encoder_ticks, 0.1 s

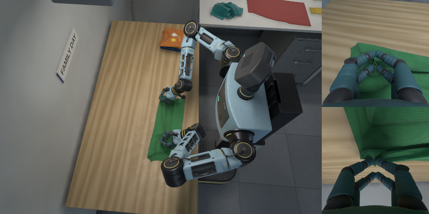R joints 85 54 -124 134 24 -72 16, 404 -187 831, 54 -6 -84, 11 99 0, 0, tips 18 -10 129, 19 6 128, -19 6 128, -19 -5 128. L joints 86 22 -133 133 -164 97 46, 382 101 851, 76 8 -64, 11 -99 0, 0, tips 19 6 130, 19 -5 131, -19 -9 130, -19 8 130. Torso joints 698. Base. Camera 375 468 2039, 3 -44 -90, -100 -6 0
3012,2666,638,3575,2326,1230,2235,0,18,-10,129,19,6,128,-19,6,128,-19,-5,128,3027,2293,537,3560,185,3152,2566,0,19,6,130,19,-5,131,-19,-9,130,-19,8,130,698,0,0,2048

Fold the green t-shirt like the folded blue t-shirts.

3012,2666,638,3575,2325,1230,2235,0,18,-3,126,19,-3,124,-19,-2,124,-19,3,124,3027,2293,537,3560,186,3152,2566,8,19,12,131,19,-12,130,-19,-14,131,-19,13,131,698,0,0,2048
